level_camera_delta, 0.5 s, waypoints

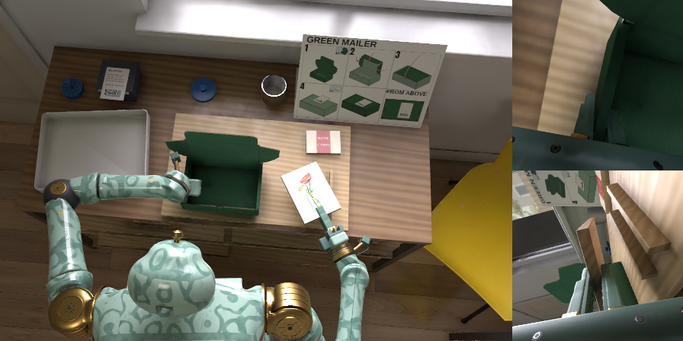R 194 1432 356, -41 8 91, 2 100 -8, 12. L -210 1484 449, 2 96 29, 100 1 -9, 10. Base. Camera 1516, 0 95 32, 100 0 0

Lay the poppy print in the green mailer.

R460457497500437495489 L500500500500500500499 B500500500
